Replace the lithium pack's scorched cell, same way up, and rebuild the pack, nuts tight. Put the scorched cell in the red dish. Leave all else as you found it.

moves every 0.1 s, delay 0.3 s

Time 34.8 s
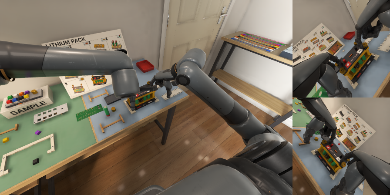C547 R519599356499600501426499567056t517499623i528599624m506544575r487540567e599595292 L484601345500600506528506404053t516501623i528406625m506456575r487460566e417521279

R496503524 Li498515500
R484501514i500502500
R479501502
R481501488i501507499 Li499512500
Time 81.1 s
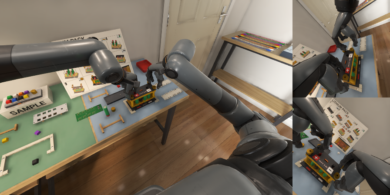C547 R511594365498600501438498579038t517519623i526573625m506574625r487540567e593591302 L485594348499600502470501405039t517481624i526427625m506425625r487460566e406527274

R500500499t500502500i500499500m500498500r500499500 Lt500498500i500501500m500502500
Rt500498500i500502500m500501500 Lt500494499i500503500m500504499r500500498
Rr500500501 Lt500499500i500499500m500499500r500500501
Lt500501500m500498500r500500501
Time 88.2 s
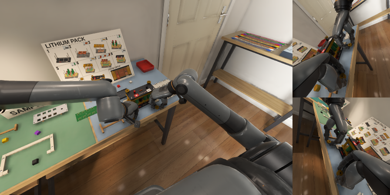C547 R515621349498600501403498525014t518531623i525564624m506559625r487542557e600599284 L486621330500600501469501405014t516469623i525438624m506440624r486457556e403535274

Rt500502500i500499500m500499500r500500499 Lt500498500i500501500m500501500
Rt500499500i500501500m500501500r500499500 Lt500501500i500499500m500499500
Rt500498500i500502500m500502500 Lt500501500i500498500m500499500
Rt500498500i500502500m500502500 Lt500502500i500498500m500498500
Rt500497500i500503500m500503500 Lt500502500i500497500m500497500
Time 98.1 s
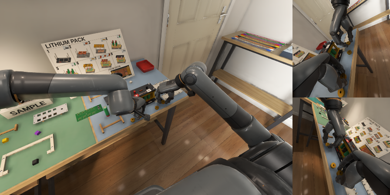C547 R523616353498600500403498526013t517532623i525563625m506560624r486543557e601597284 L494620336500600501468501405014t517470623i525439625m506442625r486457556e411534279

hold
hold
hold
Rt501505499i500497499m500498499 Lt500496499i500503499m500501499
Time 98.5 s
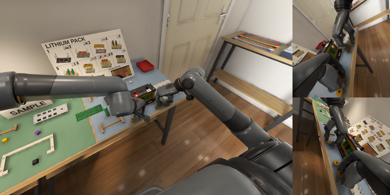C547 R523621353498600500403498526013t517532623i525563625m506560624r486543557e601598283 L494621336500600501468501405014t517470623i525439625m506442625r486457556e411535280

Rt501500500i500499500m500499500 Lt499500500i500501500m500501500
R500500500t500499500i500501500m500501500 Lt500501500i500499500m500499500
Rt500499500i500502500m500502500 Lt500501500i500498500m500498500
Rt500498500i500503500m500503500 Lt500502500i500497500m500497500
Rt500497500i500503500m500503500 Lt500503500i500497500m500497500
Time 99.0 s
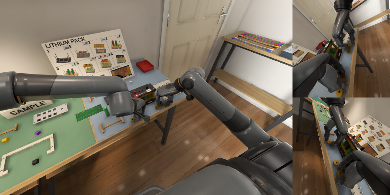C547 R523621353498600500403498526015t517531624i525564625m506560624r486543557e601598282 L494621336500600501468501405016t517472624i525438625m506441625r486457556e411535280

Rt499491500i501507500m500509500r500499503 Lt500508500i501492500m500489500r500501504
Rr500499505 Lt500512500i501487500m500484500r500501505
Rt500495500i500504500m500507500r500499505 Lt500516500i502483500m500481500r500501505
Rr500499505 Lt500518500i502482500m500482500r500501505
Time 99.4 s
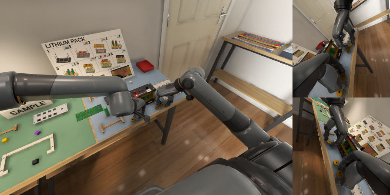C547 R523621353498600500403498526021t517528624i525567625m506564624r486543557e601598282 L494621336500600501468501405022t517474624i525435625m506438625r486457557e411535280

Rm500501500r500499504 Lt500518500i502483500m500483499r500501505
Rr500499504 Lt500511500r500501504
Lt500504500
hold
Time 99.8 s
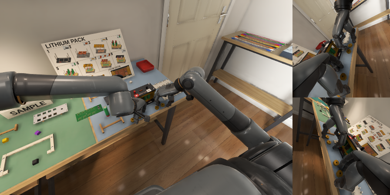C547 R523621353498600500403498526034t517522624i526572625m506572624r487541563e601598283 L494621336500600501468501405061t517493624i527415625m506415625r487459563e411535280

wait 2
R500491500 L500491500
R499475500 L500475500
R499461500 L500462500
R500454499 L500456499
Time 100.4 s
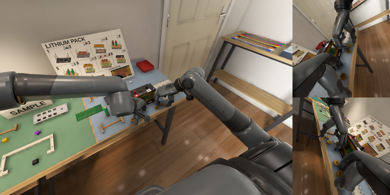C547 R523621353498600500403498526034t517522624i526572625m506572624r487541566e601598282 L494621336500600501468501405077t517500624i528407625m506407624r487460566e411535280

R502454503500502500500 L500457501500498500500
R504458510500506500500 L500462505500495500500
R508467517500510500500 L500472511500491500500
R511479524500515500500 L501483516500486500500
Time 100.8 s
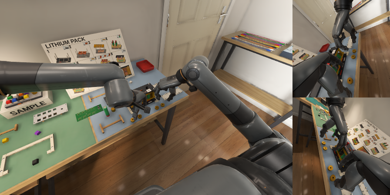C547 R523606353498600501404498526034t517522624i526572625m506572624r487541566e601595288 L494606336500600502468501405077t517500624i528407625m506407624r487460566e409528277

R513490527499518500500 L502493518500483500500
R514494528499518501500 L502498519500482500500
R514494528500518500500 L501500519500482500500
R513494528500518500500 L500500519501482500500
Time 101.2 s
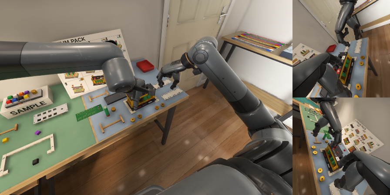C547 R526592360498600501409498540034t517522624i526572625m506572624r487541566e601589295 L494594340500600502481501402077t517500624i528407625m506407624r487460566e412522276

R513494528500518500500 L500501519501482500500
R513493527500518500500 L500501519501482500500
R513494526500517500500 L501500519501482500500
R512495524501515500500 L501500519500483500500
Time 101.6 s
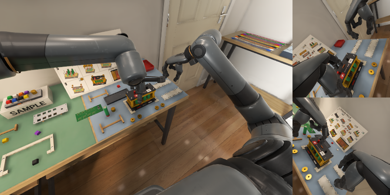C547 R532589373498600500423498564034t517522624i526572625m506572624r487541566e601586298 L494593348500600501509501400077t517500624i528407625m506407624r487460566e421521281

R508496516501511500500 L501501518500483500500
R503498507 L501501517501484500500
L501500512501488500500
R500500499500500499500 L501500506500493500500
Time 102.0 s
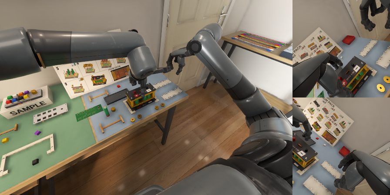C547 R538586384498600500442498581034t517522624i526572625m506572624r487541566e599583302 L495594357500600501535501406077t517500624i528407625m506407624r487460566e431523285

L500500502
hold
hold
hold
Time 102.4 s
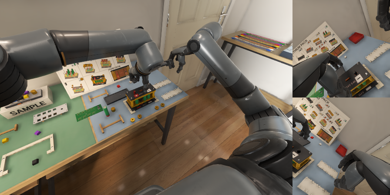C547 R539586386498600501446498584034t517522624i526572625m506572624r487541566e599583302 L495594362500600501552501415077t517500624i528407625m506407624r487460566e438525287

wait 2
Rt500499500i500502500m500499500
Rt500492501i501510501m500492496
Rt500480501i502522501m500476478
Rt500471499i503528499m500475463
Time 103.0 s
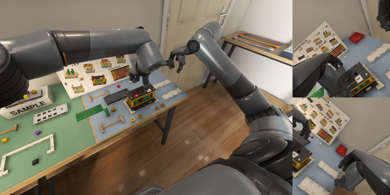C547 R539586386498600501446499584034t517522624i526572625m506572624r487541566e599583302 L495594362499600501552501415077t517500624i528407625m506407624r487460566e439525287

Rt500473497i502523497m500484462
Rm500494476
Rm500498489
Rm500499494
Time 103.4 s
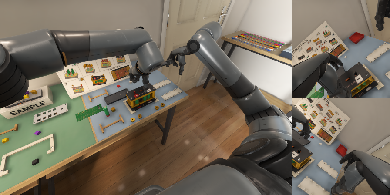C547 R539586386498600501446499584057t517499625i528597626m506546595r487541566e599583302 L495594362499600501552501414077t517500624i528407625m506407624r487460566e439525287

Rm500500495
hold
Rt500503501i499491502 L500502500
Rt500509502i499485502 L500509500
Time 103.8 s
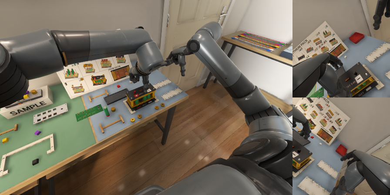C547 R539586386498600501446499584071t517487622i529605623m506543577r487541566e599583302 L495594362499600501552501414077t517500624i528407625m506407624r487460566e439525287

Rt500511502i499484501 L500516500
Rt500510501i499489500 L500519499
Rt500511500i499490500 L500518499
Rt500510500i499488500 L500515499500500501500
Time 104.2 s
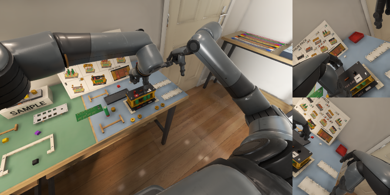C547 R539586386498600501446499584060t517493623i528594625m506544575r487541566e599583303 L495597362499600501552501414077t517500624i528407625m506407624r487460566e439526287

Rt500510500i499489500 L500512500
Rt500510500i499489500 L500506500
Rt500509500i500495500
Rt500508500i500494500
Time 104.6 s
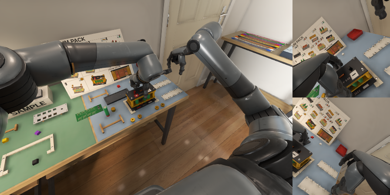C547 R539586386498600501446499584040t517506624i527580625m506544575r487541566e599583302 L495604362499600501552502414077t517500624i528407625m506407624r487460566e440530288

Rt500508500i500496500
Rt500509500
Rt500502499i500495499
Rt500500499i500499500 L500500500
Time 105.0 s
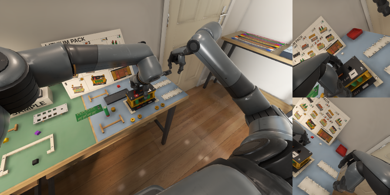C547 R539586386498600501446499584025t517516624i526571625m506544575r487541566e599583302 L495605362499600501552502415077t517500624i528407625m506407624r487460566e440530288

Rt500500499 Lt500497500i500503500m500505501
Rt500505499i500497499 Lm500505501
Rt500509499i499492498m500500497r500500497 Lt500497500i500503500m500505500
Rt500500501i500501500m500500501r500499500 Lt500497500i500503500m500505500
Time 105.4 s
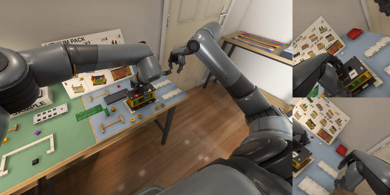C547 R539586386498600501446499584019t517520623i525567625m506544575r487541566e599583302 L495605362499600501552502415077t517500624i528407625m506407624r487460566e440530288

Rt500499501i500502501m500500501r500500501 Lt500497500i500503500m500505500
Rt500498501i501506501r500500502 Lt500497500i500503500m500505500
Lt500497500i500504500m500505500
Ri500502500 Lt500497500m500505500
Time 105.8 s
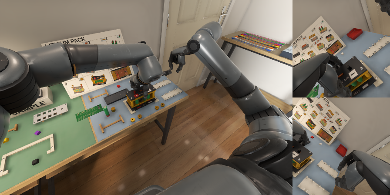C547 R539586386498600501446499584013t517525623i525564624m506544574r487540565e599583302 L495605362499600501552502415067t517496624i527411625m506414625r487460566e440530288

Lt500497500i500504500m500500499
Lt500497500i500504500
Lt500497500i500504500
Lt500502500i500504500
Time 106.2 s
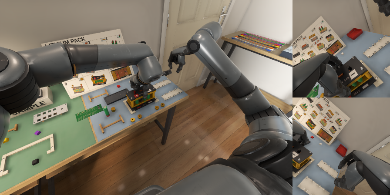C547 R539586386498600501446499584016t517524624i525568625m506544575r487540567e599583302 L495605362499600501552502415060t517493624i527415625m506418625r487460566e440530288

Lt500494500i500503500m500504500
Lt501485499i500506499m500508499r500500497
Lt501478498i499510499m500510499
Lr500500497
Lt501478497i499512499m500512498r500500497
Lr500500497
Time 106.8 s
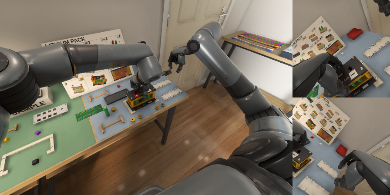C547 R539586386498600501446499584016t517524624i525568625m506544575r487540567e599583302 L495605362499600501552502415056t517491624i527418625m506418624r487460566e440530288

Lr500500497
Lr500500497
hold
hold
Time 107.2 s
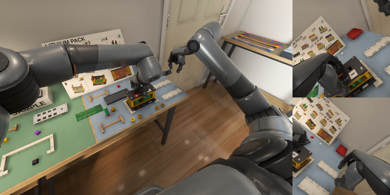C547 R539586386498600501446499584016t517524624i525568625m506544575r487540567e599583302 L495605362499600501552502415055t516490624i527419625m506419624r487460561e440530288

Lr500499498
L500499499
hold
Lt502479497r500499499
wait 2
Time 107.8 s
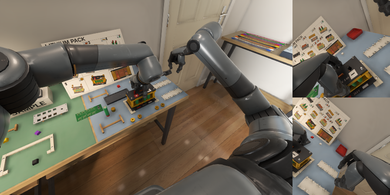C547 R539586386498600501446499584016t517524624i525568625m506544575r487540567e599582302 L495605362499600501552502415055t516489624i527418625m506419624r487459557e440530288

L500487500
L500474500
L500469499
L500468499
L501469500
L499470499
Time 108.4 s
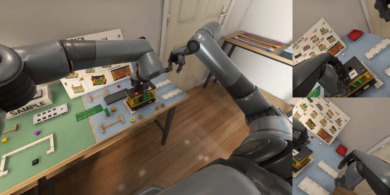C547 R539586386498600501446499584016t517524624i525568625m506544575r487540567e599582302 L495600362499600501552502415055t517490624i527419625m506419624r487458556e440528288

L490473494
R497499498 L479477489
R484499491500497500500 L467486483
R471499482500494500500 L458495478
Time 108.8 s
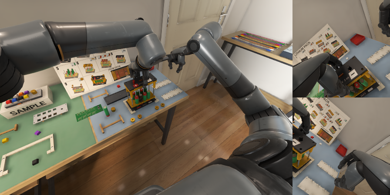C547 R539586386498600501446499584016t517524624i525568625m506544575r487540567e599582302 L495587362499600501552502415055t517490624i527419625m506419624r487458556e439522286

R461499476500492500500 L453499476
R456500473501491500500 L454499476
R455500472501491500500 L455499476
R456500471500491500500 L455499476
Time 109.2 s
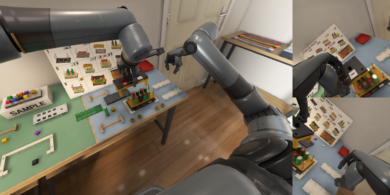C547 R532586382498600500442499581016t517524624i525568625m506544575r487540567e598583303 L482581355499600502552502414055t517490624i527419625m506419624r487458556e424516280

R455499471499490500500 L454499475
R455500472500490500500 L454499475
R458504474500491501500e481507511 L455499476e470498462
R464509477500493501500 L456499477e472499459
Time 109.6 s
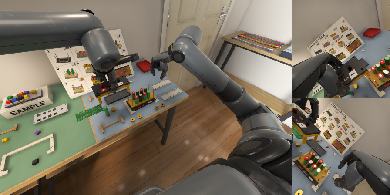C547 R513586370499600501431498573016t517524624i525568625m506544575r487540567e594585307 L462580345499600502552502414055t517490624i527419625m506419624r487458556e406514268

R478515485500496500500 L455498476e474503457
R493518494500498500500 L455498476e476505455
R500513499 L455499476e480506453
R501506500 L456499476
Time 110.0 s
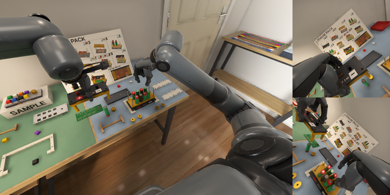C547 R496588359499600501422498563016t517524624i525568625m506544575r487540567e586587311 L442580334499600502552502414055t517490624i527419625m506419624r486458556e392514251

L458498477
L460499479
L467499483499500499500
L476499487
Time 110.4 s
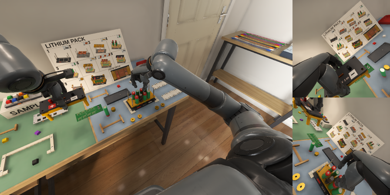C547 R493593357499600501421498562016t517524624i525568625m506544575r487540567e586589310 L422580324498600502552502414055t517490624i527419625m506419624r487458556e383517230

L487499493
hold
hold
hold
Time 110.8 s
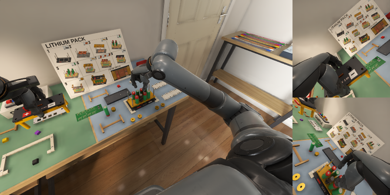C547 R494593357499600501421498562016t517524624i525568625m506544575r487540567e586589310 L407580316499600501552501414055t517490624i527419625m506419624r487458556e381520215

hold
R500502500
R502511499
R504521497500500501500
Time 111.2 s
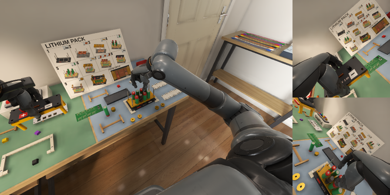C547 R494594357499600501421498562016t517524624i525568625m506544575r487540567e586589310 L406580316499600501552501414055t517490624i527419625m506419624r487458556e380521214

R503523497
R502519499
R501515500
R500512500
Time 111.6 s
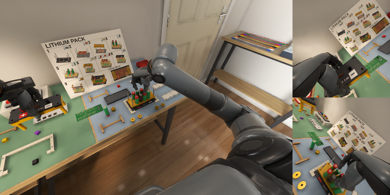C547 R494598357498600501421498562016t517524624i525568625m506544575r487540567e588590307 L406580316499600501552501414055t517490624i527419625m506419624r487458556e381520214

R500507499
hold
hold
hold
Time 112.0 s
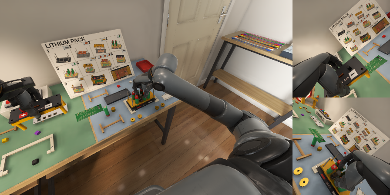C547 R495605357498600501421498562016t517524624i525568625m506544575r487540567e589593304 L406580316499600501552501414055t517490624i527419625m506419624r486458556e380520214

hold
Rt500503500i500498500
Rt500506500i500496500
Ri500495500
Rt500505500i500495500
Rt500504500i500495500
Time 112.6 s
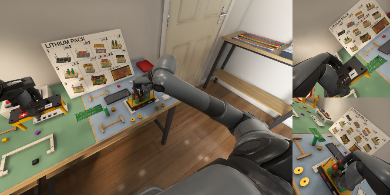C547 R495606357498600501421498562014t517526624i525568625m506544575r487540567e590593304 L406580316499600501552501414055t517490624i527419625m506419624r487458556e380520214

Rt500504500i500495500
Rt500501500i500499500
Rt501504498i500495498m500500499r500500499
Rt501508497i499492497m500500497r500500497
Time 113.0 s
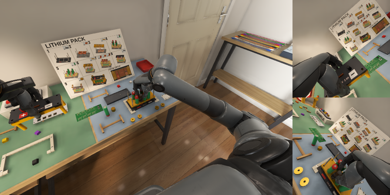C547 R495606357498600501421498562006t517531624i525562625m506544575r487540567e590593304 L406580316499600501552501414055t517490624i527419625m506419624r486458556e380520214

Rt501510497i499490497
Rm500500497r500500497
Ri499491497m500500497r500500497
R500498500t502510498m500500497r500500497
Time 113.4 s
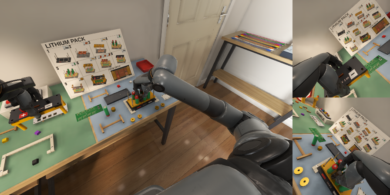C547 R495606357498600501421498562004t517532623i525561625m506544573r487540565e590593304 L406580316499600501552501414055t517490624i527419625m506419624r487458556e380520214

R500491500m500500497r500500497
R500484500
R500480500m500500497r500500497
R500478500
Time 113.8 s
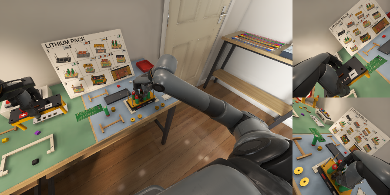C547 R495605357498600501421498562004t516532623i525561625m506544569r487540561e589593304 L406580316499600501552501414055t517490624i527419625m506419624r487458556e380520214

R501473500
R501468501t503509497m500500497r500501499
R501465508501502499500
R502469518502505499500
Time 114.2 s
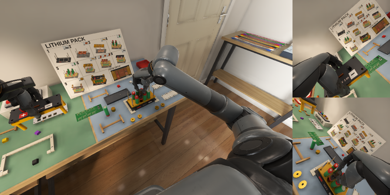C547 R495596357498600501421498562004t516533623i525561625m506544566r487541558e588590307 L406580316499600501552501414055t517490624i527419625m506419624r487458556e380520214

R504484533504508498500m500501499r500501499 Lt503478497m500512497r500499500
R505500546506511497500
R506509552507513497500
R506510553507514497500
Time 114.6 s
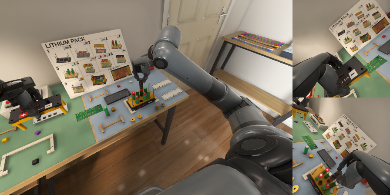C547 R495583363499600503425497566004t516532623i525561625m506544564r487541557e585584314 L406580316499600501552501414055t517490624i527419625m506419624r486458556e380521214

R506510552507514496500
R506510551508514496500
R506510552508514497500
R506510552508513497500
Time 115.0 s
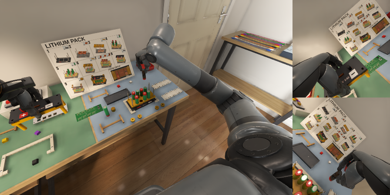C547 R498586385505599512438494579004t516532623i525561625m506545563r487542557e580581318 L406580316499600501552501414055t518490624i527419625m506419624r486457556e380520214

R506510552508513496500
R505510551508513496500
R505510552508514497500 Lt500478497m500511497
R505510551508513497500
